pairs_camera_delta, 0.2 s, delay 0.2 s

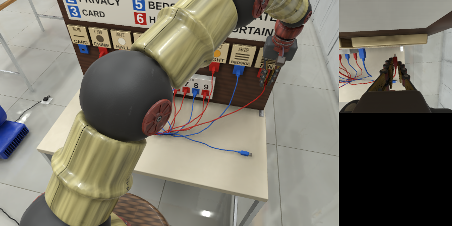R 364 -123 896, 4 58 81, 97 17 -17, 12. Camera 820, -1 -67 -74

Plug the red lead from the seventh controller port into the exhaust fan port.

position x=-3 y=-2 z=+0 grip=-12
